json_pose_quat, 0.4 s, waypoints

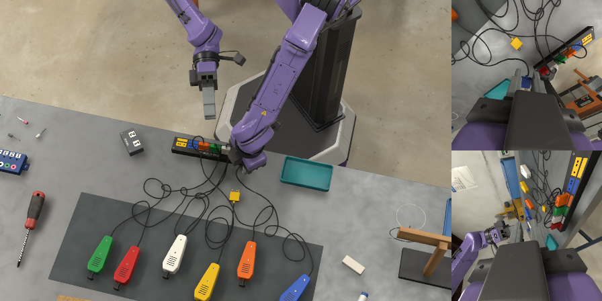R 448 267 139, 43 85 -31, -15 -27 -95, 20. L 443 427 116, -1 -17 -98, -2 -98 17, 24. Camera 908 1184 1755, -24 -43 -87, -86 51 -2
{"right": {"position": [0.448, 0.267, 0.139], "rotation": [0.574, -0.785, 0.192, -0.134], "gripper": 0.020}, "left": {"position": [0.443, 0.427, 0.116], "rotation": [0.087, 0.996, -0.010, -0.003], "gripper": 0.024}}

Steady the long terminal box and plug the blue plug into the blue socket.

{"right": {"position": [0.453, 0.293, 0.122], "rotation": [0.575, -0.778, 0.177, -0.179]}, "left": {"position": [0.503, 0.333, 0.120], "rotation": [0.142, 0.970, -0.197, 0.000], "gripper": 0.000}}
